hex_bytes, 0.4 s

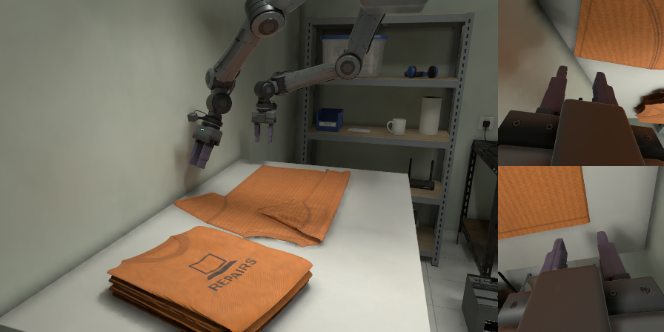R 64 332 1651, 0 100 0, -95 0 33, 44. L -167 332 1258, -33 91 -26, 62 1 -79, 38. Base. Camera 459, 0 26 97, 100 -1 0

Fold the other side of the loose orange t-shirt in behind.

7FF8048208008008008788127FB824800800800987800800800
